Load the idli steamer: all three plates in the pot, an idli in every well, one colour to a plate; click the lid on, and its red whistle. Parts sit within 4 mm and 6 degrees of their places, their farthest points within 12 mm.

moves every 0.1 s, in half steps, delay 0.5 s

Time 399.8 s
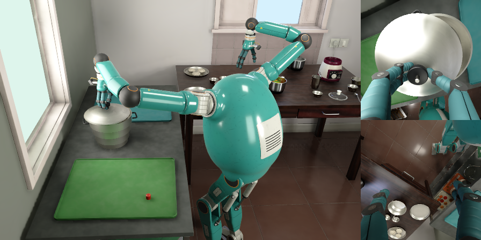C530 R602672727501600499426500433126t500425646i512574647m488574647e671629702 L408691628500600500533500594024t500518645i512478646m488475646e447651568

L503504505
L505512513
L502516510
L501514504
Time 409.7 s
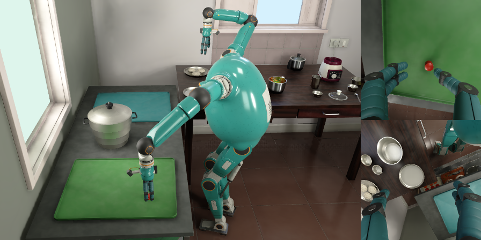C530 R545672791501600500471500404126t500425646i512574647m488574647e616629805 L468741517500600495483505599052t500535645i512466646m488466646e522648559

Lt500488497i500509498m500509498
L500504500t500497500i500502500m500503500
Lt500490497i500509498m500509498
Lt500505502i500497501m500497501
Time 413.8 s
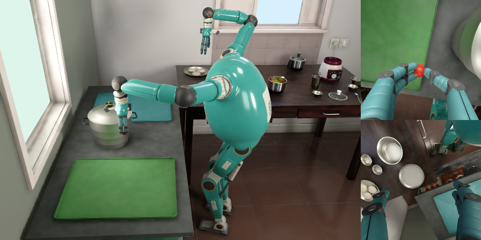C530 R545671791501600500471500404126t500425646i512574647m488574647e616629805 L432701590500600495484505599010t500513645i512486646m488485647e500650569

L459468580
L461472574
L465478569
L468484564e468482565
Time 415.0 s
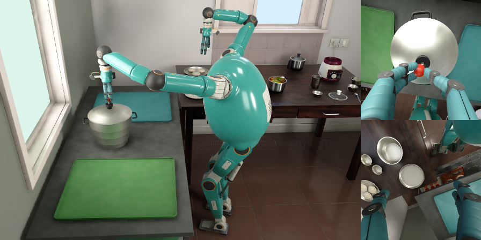C530 R545672791501600500471500404126t500425646i512574647m488574647e616629805 L409685635501600495484505599010t500513645i512486646m488485647e472648604

L495502503494500498500
L496506505492500498500t500482491m500518492
L497508503492500498500
L498510501
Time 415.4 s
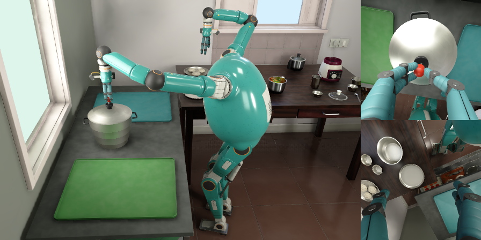C530 R545672791501600500471500404126t500425646i512574647m488574647e616629805 L409685635501600495484505599010t500513645i512486646m488485647e472648604

L498512499
L500510500
L500504500
hold
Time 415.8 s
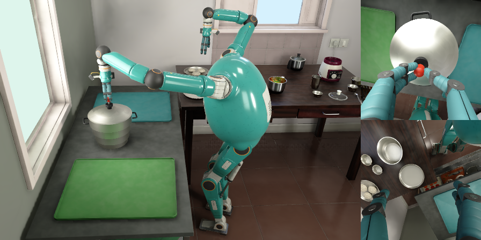C530 R545672791501600500471500404126t500425646i512574647m488574647e616629805 L408686636503599490484510598010t500513645i512486646m488485646e471648608

hold
L500506500
L500512500
L500514500
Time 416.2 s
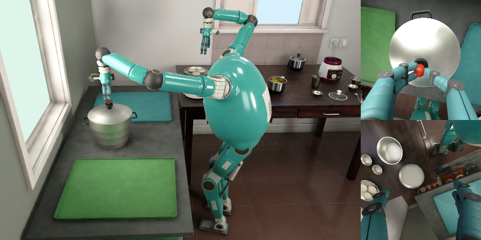C530 R545672791501600500471500404126t500425646i512574647m488574647e616629805 L408688636503599490484511598010t500513645i512486646m488486646e471649608

L500516500t500482492i500515493
L500520500t500479490i500518492m500520491
L498524499t500477488i500520491m500522490
L498524499t500474486i500521490m500524488
Lt500473485i500521491m500522490
L498516499
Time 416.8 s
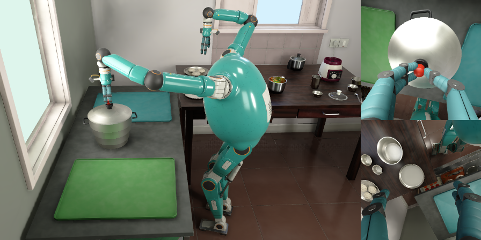C530 R545672791501600500471500404126t500425646i512574647m488574647e616629805 L408689636502599490484510598010t500513645i512486646m488486646e471650607

L498508499
L498502499
L500498500
hold
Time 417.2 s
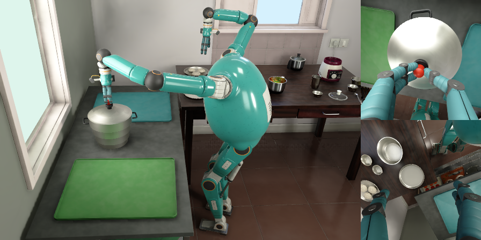C530 R545672791501600500471500404126t500425646i512574647m488574647e616629805 L408690636502599490483510598009t500512644i512486645m488485646e471650607

Lt500476487i500519492m500521491
Lt500481491i500514494m500517494
hold
hold
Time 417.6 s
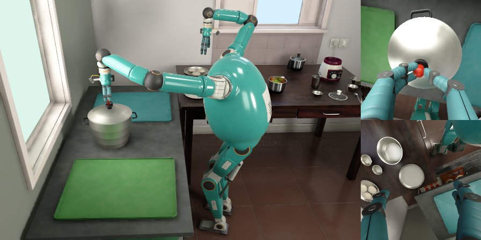C530 R545672791501600500471500404126t500425646i512574647m488574647e616629805 L408690636503599490484511598009t500512644i512486646m488485646e471650607

L500498500
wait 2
Lt500490496i500507498m500509497
Lt500500499i500501500m500501500
Lt500501500i500499500m500499500
L498498501t500502500i500497500m500497500
Lt500503500i500496500m500496500
L500500500t500509500i500492500m500492500
Lt500515500i500483499m500485499
Li500487500
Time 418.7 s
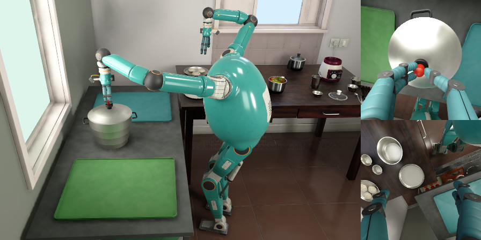C530 R545672791501600500471500404126t500425646i512574647m488574647e616629805 L408689636503599490484511598013t500515645i512485647m488484647e471650607

Lt500509500i500492500m500492499
Lm500498500
hold
hold
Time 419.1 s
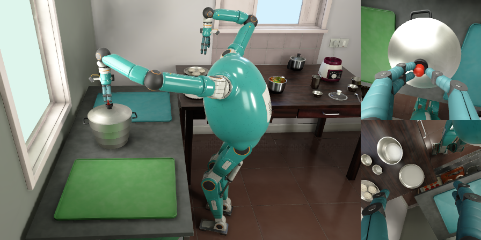C530 R545672791501600500471500404126t500425646i512574647m488574647e616629805 L408689636502599490484511598028t500523645i512477646m488477647e471650607

L500492500499500502500
L500476500500500506500
L506464494501500511500
L518460481501500511500
L532464462501500511500
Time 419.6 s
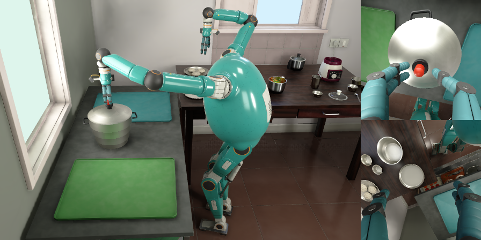C530 R545672791501600500471500404126t500425646i512574647m488574647e616629805 L408689636503599490484511598045t500531645i512469646m488469647e471650607

L545474442501500511500
L555484429499500510500
L559486424499498510500
L557484429502500509500
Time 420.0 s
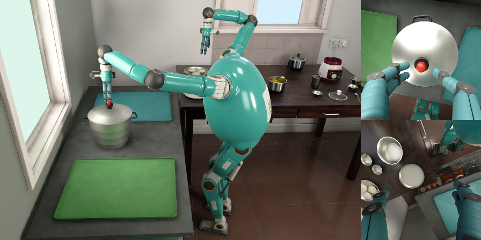C530 R545672791501600500471500404126t500425646i512574647m488574647e616629805 L410683634496599490483509598045t500532645i512469646m488469647e473647602

L553486435502500507500
L543490446500500506500
L531492461499500504500
L517496478499500502500
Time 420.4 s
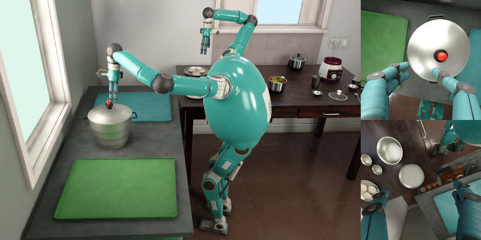C530 R545672791501600500471500404126t500425646i512574647m488574647e616629805 L421678619487599490482508598045t500532645i512469646m488469647e486645584

L507498492
hold
hold
hold
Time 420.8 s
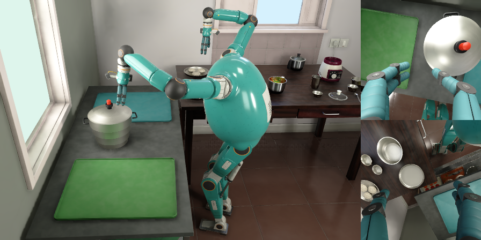C530 R545672791501600500471500404126t500425646i512574647m488574647e616629805 L431676607482598490482507598045t500532645i512469646m488469647e498645573

hold
hold
hold
hold
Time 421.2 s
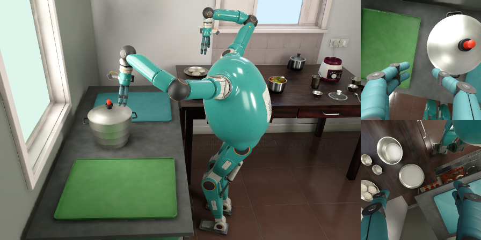C530 R545672791501600500471500404126t500425646i512574647m488574647e616629805 L431675606482598490482506598045t500532645i512469646m488469647e499645572

hold
hold
hold
hold
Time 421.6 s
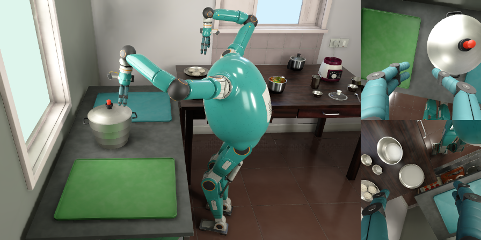C530 R545672791501600500471500404126t500425646i512574647m488574647e616629805 L431675606482598490482507598045t500532645i512469646m488469647e499645572

hold
hold
hold
hold
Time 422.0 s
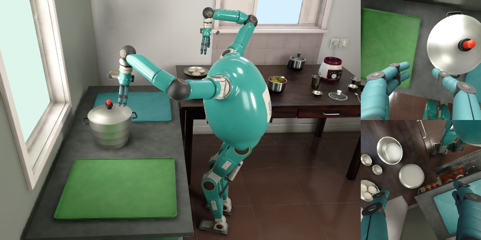C530 R545672791501600500471500404126t500425646i512574647m488574647e616629805 L431675606482598490482507598045t500532645i512469646m488469647e499645572

done
